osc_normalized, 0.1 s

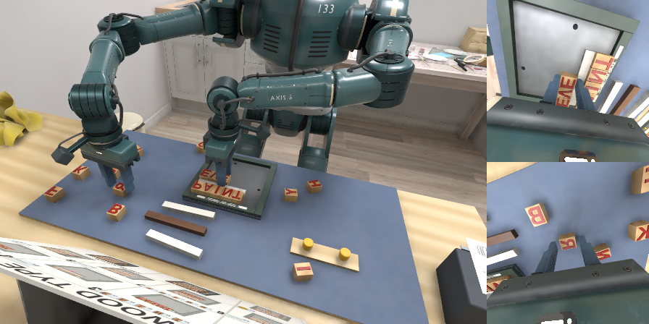R 542 -309 820, -1 -1 -100, -6 -100 1, 42. L 437 -90 824, 0 0 -100, 100 0 0, 30. Base. Camera 894 75 1248, -76 -20 -61, -29 96 5

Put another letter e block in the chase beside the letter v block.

[-0.001, 0.002, -0.002, 0.000, 0.000, 0.000, 0.53, 0.000, 0.000, 0.000, 0.000, 0.000, 0.000, 0.20, 0.000, 0.000, 0.000]
